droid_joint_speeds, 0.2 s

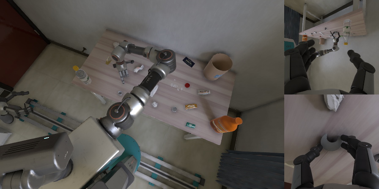R joints 75 85 -95 100 -95 71 42, 423 -512 24, 0 0 -100, -90 44 0, 48, tips 0 -34 145, 23 32 147, 0 33 146, -23 92 137. L joints 62 37 -55 86 -58 79 24, 529 65 266, -27 -83 -48, 95 -30 0, 89, tips 0 54 145, 23 -53 146, 0 -53 147, -23 -53 147. Torso joints 589. Base. Camera -83 -253 1005, 25 -23 -94, -69 -73 -1

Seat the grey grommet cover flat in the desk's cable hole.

[0.10, 0.14, 0.14, 0.06, 0.07, 0.24, 0.23, 0.73, 0.000, 0.000, 0.000, 0.000, 0.000, 0.000, 0.000, 0.000, 0.000, 0.000, -0.020, 0.010, 0.00, -0.01, 0.00, -0.01, 0.00, 0.00, 0.00, 0.29, 0.000, 0.000, 0.000, 0.000, 0.000, 0.000, 0.000, 0.000, 0.000, 0.000, 0.000, 0.000, 0.000, 0.000, 0.000, 0.00]
